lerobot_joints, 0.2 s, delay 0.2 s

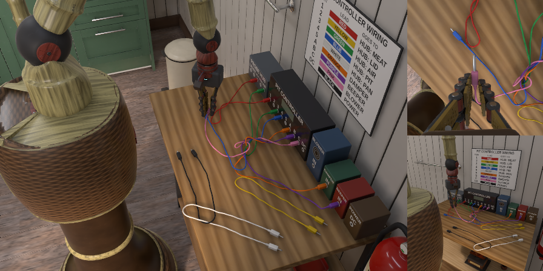R joints -8 36 16 119 3 7 -50, 465 65 139, 0 1 -100, 81 -58 0, 12. Torso joints 409. Base. Camera 160 -952 1088, 19 68 -71, 96 -29 -3
{"j1.pos": -8.1, "j2.pos": 36.4, "j3.pos": 16.4, "j4.pos": 119.3, "j5.pos": 3.4, "j6.pos": 7.4, "j7.pos": -49.8, "grip.pos": 9, "t1.pos": 408.6, "forward.pos": 0.0, "left.pos": 0.0, "turn_left.pos": 0.0}

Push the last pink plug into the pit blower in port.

{"j1.pos": 7.3, "j2.pos": 37.0, "j3.pos": 16.9, "j4.pos": 117.8, "j5.pos": -1.5, "j6.pos": 8.1, "j7.pos": -38.5, "grip.pos": 0, "t1.pos": 408.6, "forward.pos": 0.2, "left.pos": 0.0, "turn_left.pos": 0.0}
